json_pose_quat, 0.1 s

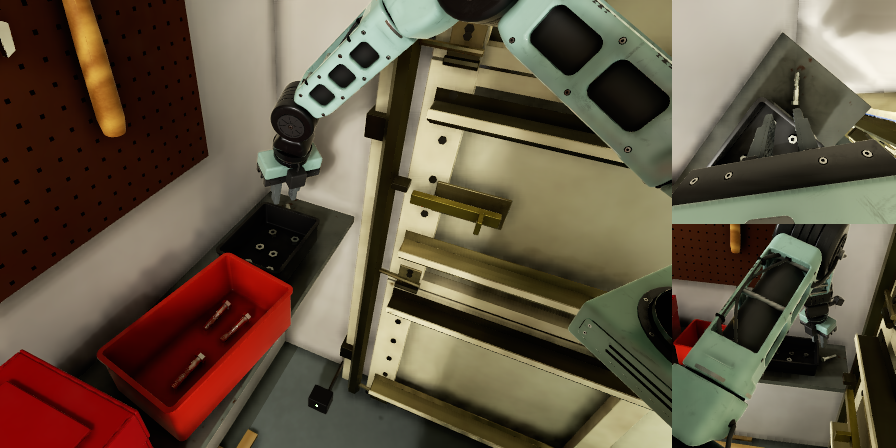R 834 120 89, 32 1 -95, 5 -100 0, 26. Camera 170 347 584, 69 -36 -63, -43 -90 6
{"arm": {"position": [0.834, 0.120, 0.089], "rotation": [0.004, -0.987, -0.022, -0.160], "gripper": 0.026}}

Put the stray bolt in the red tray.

{"arm": {"position": [0.862, 0.102, 0.080], "rotation": [-0.006, -0.985, 0.043, -0.164]}}
